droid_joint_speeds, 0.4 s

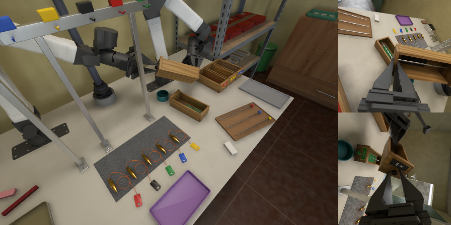R joints 85 6 119 -15 128 88, 178 194 971, 69 67 -28, 0 38 93, 24. L joints -64 -10 138 81 36 78, 263 345 923, 60 -61 -52, -53 -79 32, 7. Camera 650 -97 1301, -54 41 -74, 62 78 -2

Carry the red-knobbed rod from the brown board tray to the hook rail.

[0.06, -0.11, 0.07, 0.05, 0.06, 0.03, 0.67, 0.00, 0.00, 0.00, 0.02, 0.00, -0.02, 1.00]
